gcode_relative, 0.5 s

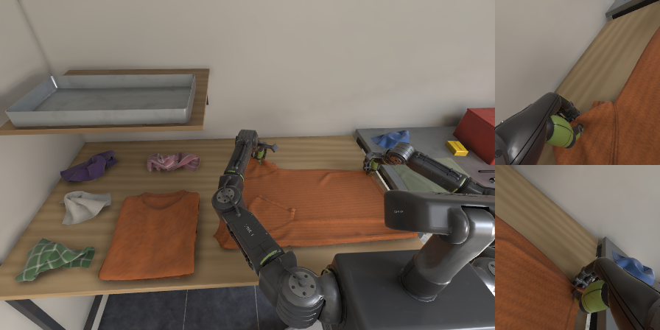R 622 -232 20, 4 0 -100, 100 0 4, 0, tips 16 43 122, 21 59 125, 3 58 125, -13 54 121, -28 56 110. L 701 231 31, 4 -1 -100, -89 46 -5, 0, tips 16 -44 121, 20 -60 125, 3 -59 125, -12 -56 121, -28 -58 109. Base. Camera -200 354 777, 76 -6 -65, -6 -100 1

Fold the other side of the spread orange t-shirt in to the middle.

T1 G91 G1 X-10.8 Y0.1 Z19.1 A0.1 B-6.0 C0.0 S0.0
T2 G91 G1 X-30.1 Y-0.9 Z53.7 A-1.9 B-3.6 C7.0 S0.0
T2 M100 (thumb) -0.3 -1.3 -0.2
T2 M100 (index) 0.5 1.3 -0.5
T2 M100 (ring) 0.0 1.0 0.1
